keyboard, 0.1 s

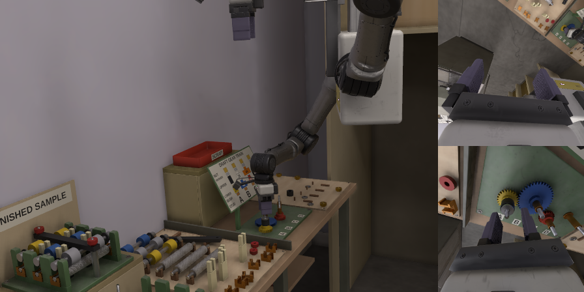R 124 666 1733, 0 100 0, -9 0 100, 38. L 59 26 1224, 0 100 0, 17 0 98, 94. Base. Camera 756, -2 23 97, 100 7 0

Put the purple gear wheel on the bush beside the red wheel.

R> d7 r8 w20 z4
